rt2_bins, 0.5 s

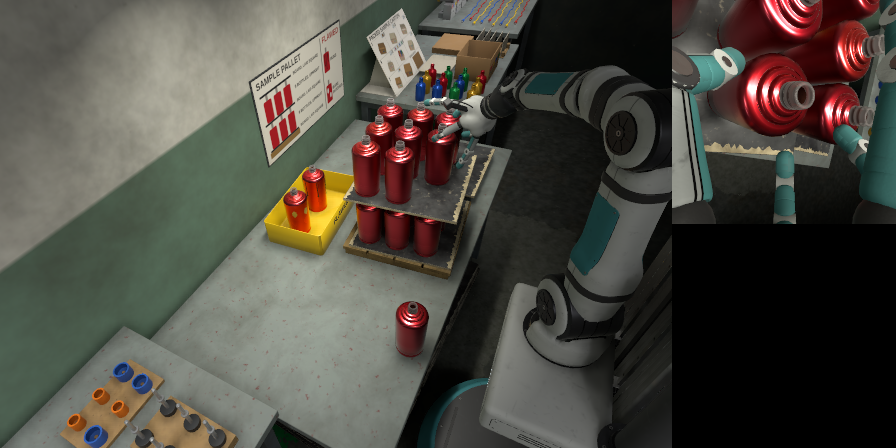R 427 -432 427, 63 -32 -71, -45 -90 0, 91, tips 0 -58 146, 96 -31 142, 32 43 147, -28 40 147, -96 -31 142. Base. Camera 209 583 1040, 38 -62 -69, -89 -46 -8

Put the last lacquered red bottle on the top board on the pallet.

0 92 156 146 128 129 198 38 128 114 128 134 126 123 136 139 128 119 140 128 121 126 123 128 128 128
